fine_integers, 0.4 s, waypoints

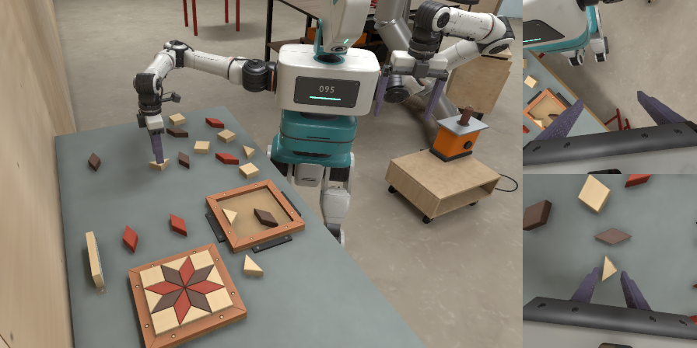R 273 -543 918, 0 0 -100, 88 48 0, 52. L 316 198 1171, 0 0 -100, 0 100 0, 128. Base. Camera 1266 -131 1657, -79 -5 -62, -9 99 4
27293,-54287,91794,16063,26988,49,5166,31577,19813,117148,1,-31415,1,12800,0,0,0

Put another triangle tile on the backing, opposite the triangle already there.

27376,-54151,88969,16094,26972,25,5166,31575,19816,117157,1,-31417,2,12800,-5,-3,-1
